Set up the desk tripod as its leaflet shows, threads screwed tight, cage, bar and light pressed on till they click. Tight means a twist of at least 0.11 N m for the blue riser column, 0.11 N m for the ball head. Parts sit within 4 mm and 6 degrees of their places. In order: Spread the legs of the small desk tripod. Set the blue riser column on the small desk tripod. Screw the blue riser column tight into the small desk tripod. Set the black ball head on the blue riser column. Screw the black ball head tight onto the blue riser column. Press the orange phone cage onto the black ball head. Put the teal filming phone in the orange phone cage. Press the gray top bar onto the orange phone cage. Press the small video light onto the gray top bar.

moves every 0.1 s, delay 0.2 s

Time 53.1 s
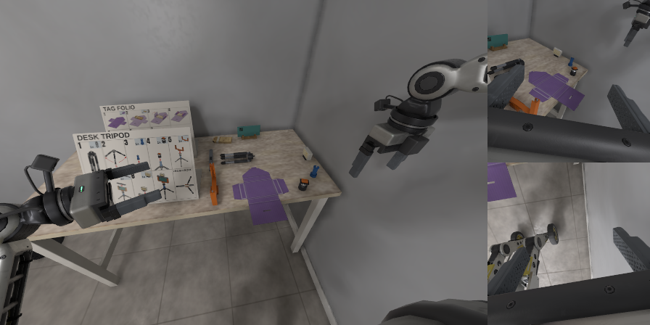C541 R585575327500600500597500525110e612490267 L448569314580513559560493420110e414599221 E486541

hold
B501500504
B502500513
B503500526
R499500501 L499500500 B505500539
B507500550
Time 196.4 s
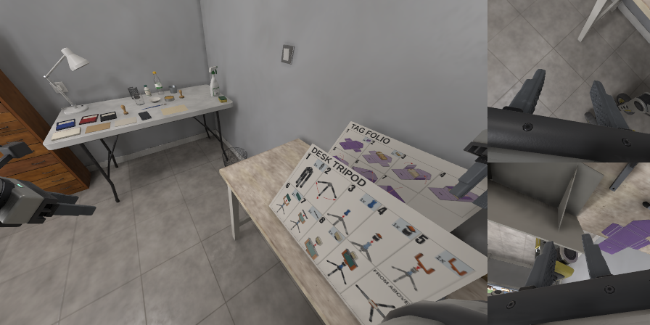C541 R620570298467587465591521465035e629527246 L403585306521586547591500459060e383571217 E486541

R540503483493483496500e496479508
R540503482493482496500e497485509
R540503482494482496500e497487506
R540503483494483495500e497487507
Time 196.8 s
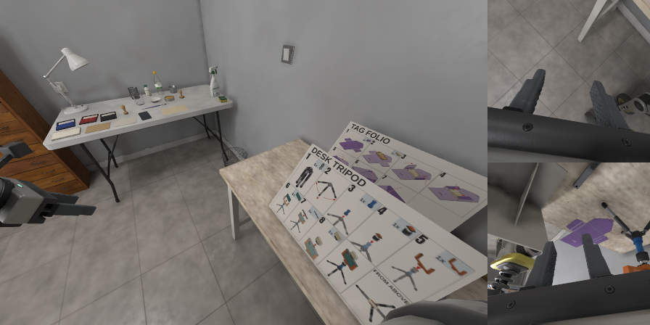C541 R637571291482584449598513488035e627517249 L403585306521586547591500459060e383571217 E486541

R539502484494483494500e496485506
R539502485494483495500e494483505
R539502485495483495500e494482506
R539502486495482494500e494484505
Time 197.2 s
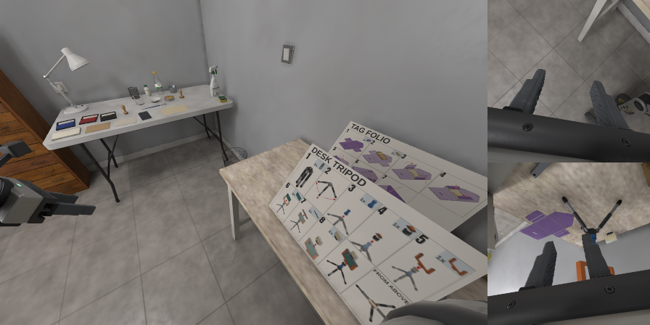C541 R652572284500581441599507509035e625511252 L403584306521586547591500459060e383571217 E486541

R539502486495482493500e496489502
R538502487496483493500
R537501488497483494500
R536502488497483494500
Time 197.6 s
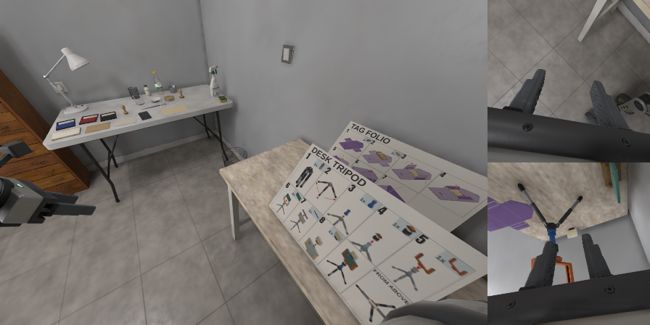C541 R669573278523575438594500534035e624506253 L403585306521586546591500459060e383571217 E486541

R534503490497483493500
R531504492497483492500
R523504495498485493500
R513504498498488495500
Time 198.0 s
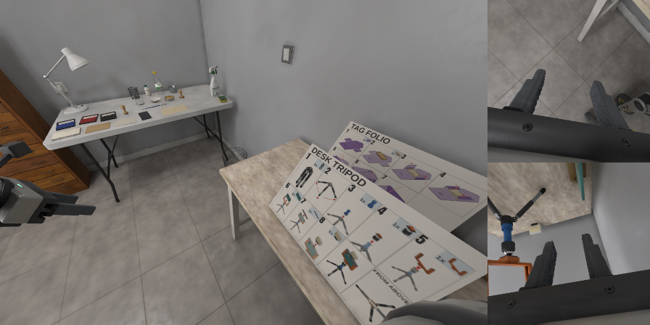C541 R685574274546569443582493557035e623504251 L403585306521586547591500459060e383571217 E486541

R506503499499493497500
hold
hold
hold
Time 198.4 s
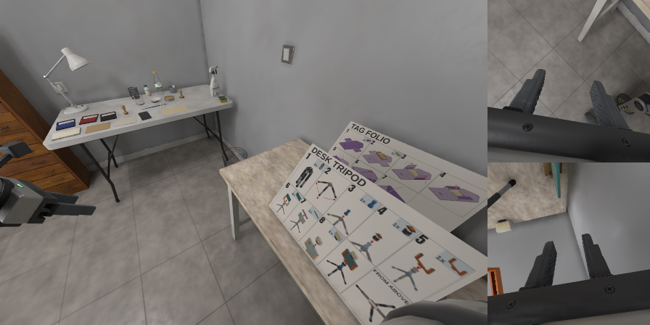C541 R690575272558564449572490569035e623503250 L403585306521586546591500459060e383571217 E486541

R499502501 L500502500
R500508501e500507500 L500507500e501509501
R500516500e499515500 L500515500e501517501
R500522500e500520500 L500522500e500521500
R500524500e500521501 L500525500e500521498
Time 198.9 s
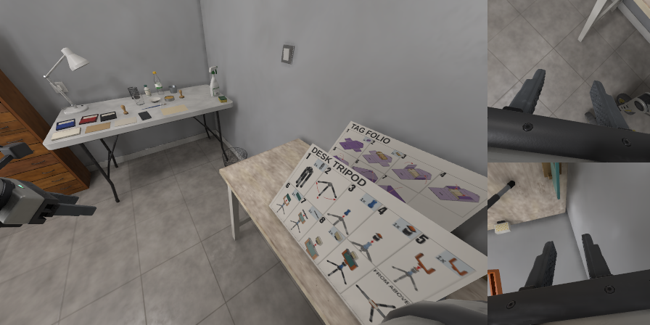C541 R690576273558564450572490569035e623504251 L403585306521586546591500459060e384573217 E486541

R500523500e500521501 L500524500e501521499
R500521500e500520499 L500520500e500520500
R500520500e500520499 L500519500e500520500
R500519500e499519499 L500519500e500520500
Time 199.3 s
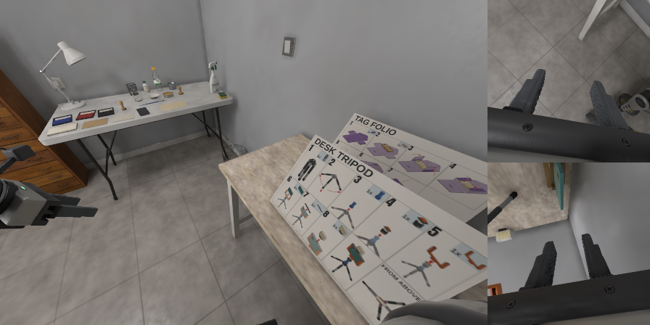C541 R690577273558564449572490569035e623504251 L403587306521586546591500459060e384573217 E486541

R500519500e499519499 L500519500e500520500
R500519500e499519499 L500519500e500520501
R500517500e499518499 L500517500e499519501
R500511500e498514498 L500511500e498516503
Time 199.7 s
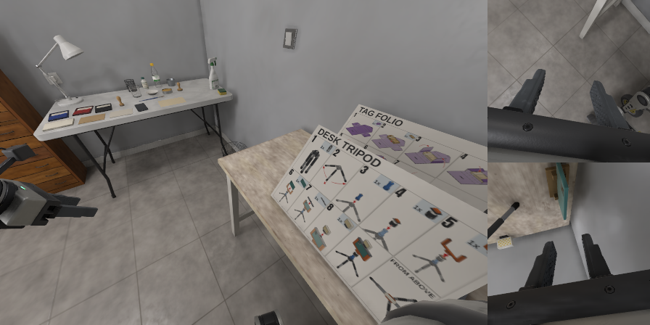C541 R690577273558564449572490569035e623503251 L403586306521586546591500459060e384572217 E486541

hold
L500501500
hold
hold
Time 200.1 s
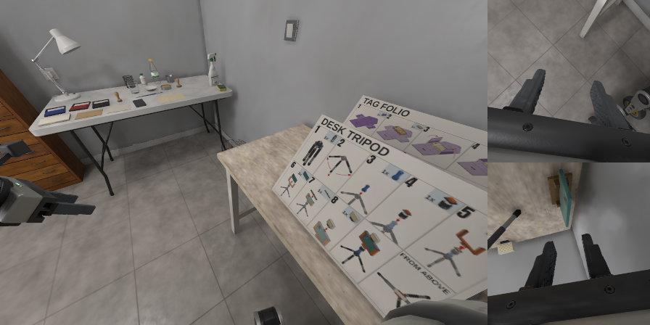C541 R690575273558564449572490569035e622502251 L403584306521586547591500459060e383571217 E486541

hold
R506507495500499499500
R513515489
R519523483 L500500500
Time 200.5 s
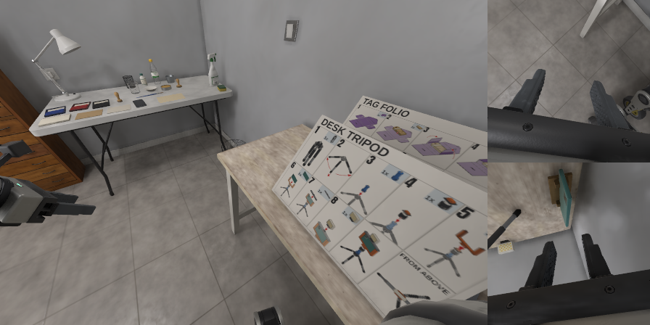C541 R691576272558564450571489569035e623503251 L404584306521586547591500459060e384571217 E486541

R524527479
R526528477
R525527478
R520522483
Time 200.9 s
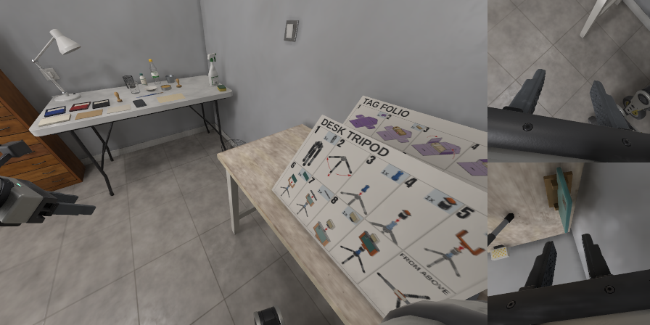C541 R701587263559564450571489569035e625509253 L403584306521586547591500459060e383571217 E486541

R514516488
R507509493
hold
R500500500
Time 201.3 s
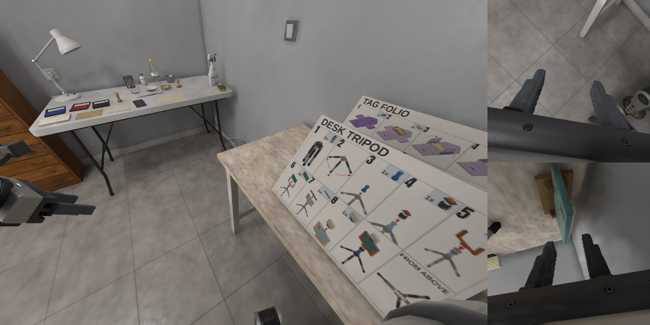C541 R708594258559564450571489570035e626516255 L403584306521586546591500459060e383571217 E486541

hold
R501501499
R505506495
R509512490500501501500
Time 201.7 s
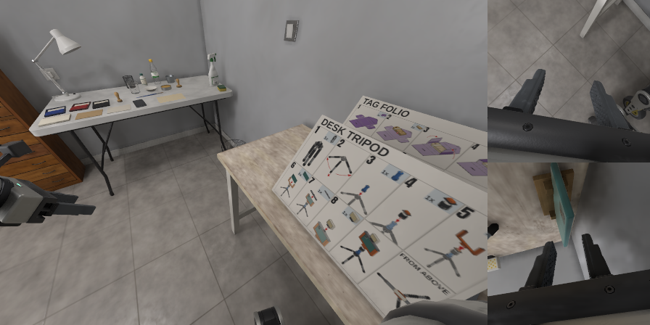C541 R708595257559564450571489569035e626516255 L403584306521586546591500459060e383571217 E486541

R512516488
R513516488
R511512490
R508508493
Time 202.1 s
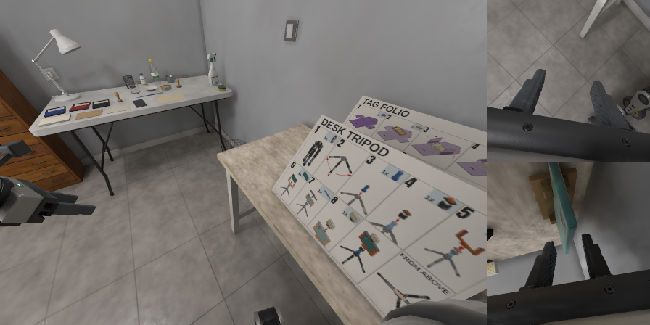C541 R713601253558564449572490569035e627523258 L403584306521586547591500459060e383571217 E486541

R504505496
hold
hold
R500500500500500500473
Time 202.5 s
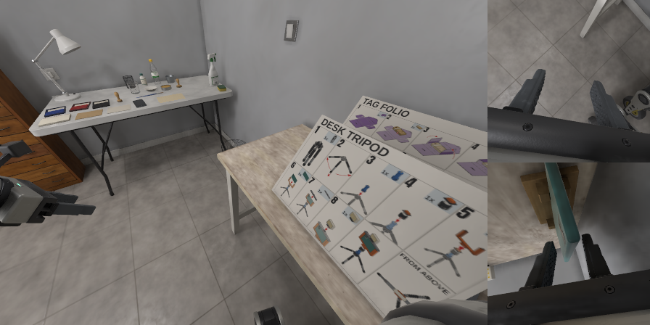C541 R715603251558564449572490569035e627527259 L403584306521586546591500459060e383571217 E486541

hold
hold
R500500500500500500497
hold
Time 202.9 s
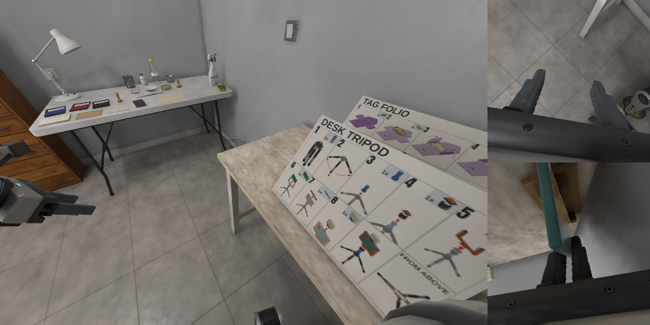C541 R715603251558564449572489569009e627527259 L403584306521586546591500459060e383571217 E486541

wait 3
R500490500
R500481500
R500478500
R499482500
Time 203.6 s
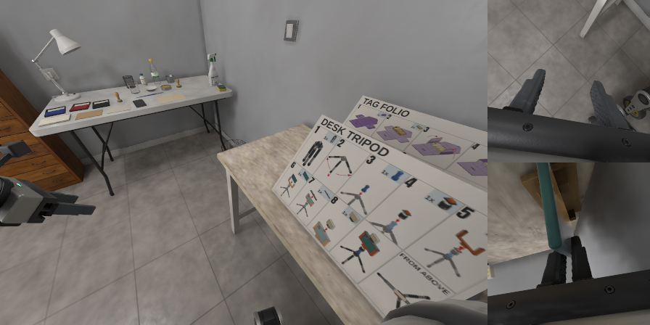C541 R715598251558564450572489569009e627523257 L403584306521586546591500459060e383571217 E486541

R500489500
hold
hold
R500499500
